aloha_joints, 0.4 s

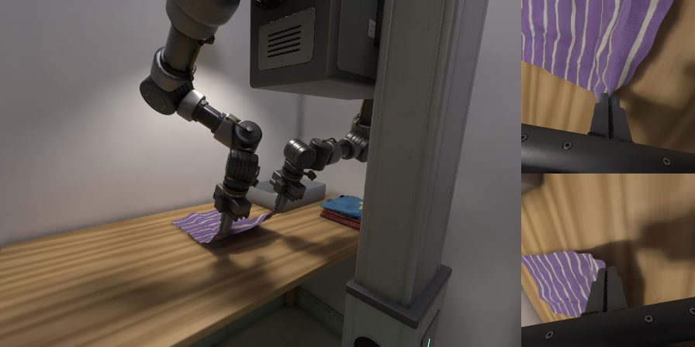R joints 20 28 -86 119 5 -92 171, 303 -100 99, 37 0 -93, -93 0 -37, 2. L joints 67 -4 -138 113 -70 -57 126, 321 104 84, 37 0 -93, -93 0 -37, 2. Torso joints 945. Base. Camera -255 498 391, 72 -66 -21, -67 -74 2
[1.166, -0.064, -2.401, 1.966, -1.229, -1.002, 2.201, 0.02, 0.356, 0.484, -1.506, 2.083, 0.096, -1.598, 2.992, 0.02, 0.945, 0.000, 0.000, 0.000]

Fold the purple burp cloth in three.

[1.191, 0.057, -2.294, 1.938, -1.117, -0.909, 1.931, 0.00, 0.138, 0.378, -1.104, 2.034, 0.125, -1.617, 2.587, 0.00, 0.946, 0.000, 0.000, 0.000]
